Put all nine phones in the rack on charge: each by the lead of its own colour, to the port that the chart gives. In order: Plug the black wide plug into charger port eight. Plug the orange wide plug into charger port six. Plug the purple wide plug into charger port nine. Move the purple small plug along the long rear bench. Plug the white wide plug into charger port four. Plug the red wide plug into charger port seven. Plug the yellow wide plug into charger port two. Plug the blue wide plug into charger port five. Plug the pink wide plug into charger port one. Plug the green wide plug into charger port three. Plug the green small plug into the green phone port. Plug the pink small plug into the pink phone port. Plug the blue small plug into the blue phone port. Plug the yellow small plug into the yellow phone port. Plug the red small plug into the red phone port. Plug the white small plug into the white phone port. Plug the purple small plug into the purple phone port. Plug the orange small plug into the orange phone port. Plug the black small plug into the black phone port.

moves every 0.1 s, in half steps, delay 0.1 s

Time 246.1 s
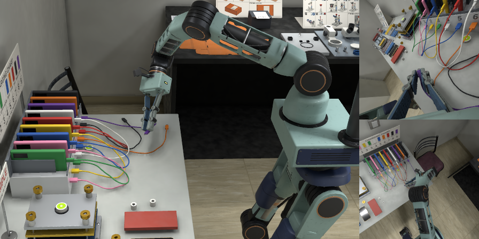C532 R482734609486565425426543552012e523635599

R469488520488532485500
R469490520486530484500
R468492518484530485500
R469494520484530487500
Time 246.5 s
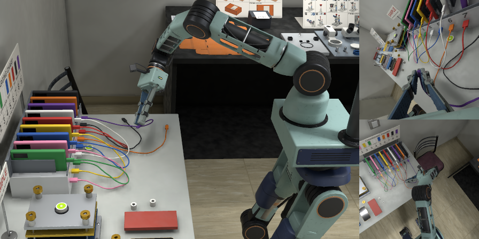C532 R476732613476561424446556562012e524636603

R469494520482530487500e501516521
R469496520479528489500
R468498518477528489500
R469500520477528489500
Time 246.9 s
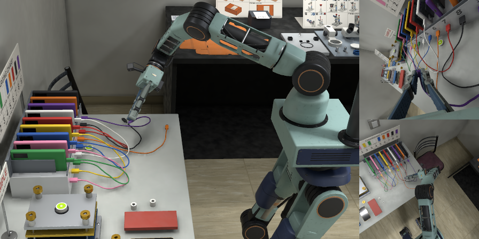C532 R469731617466553423466570563012e524640609

R469502520478528491500
R469502520476526492500
R468502518472526493500
R468504518472524493500
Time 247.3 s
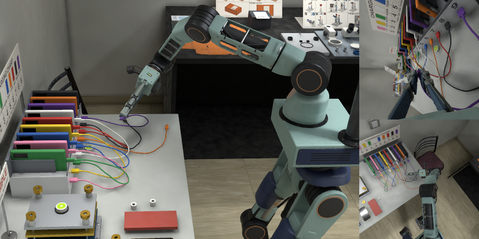C532 R462731621453542422484583554012e526645616

R470506517473524495500
R470504516471522496500
R469506514469522497500e506538521
R467506514470522498500
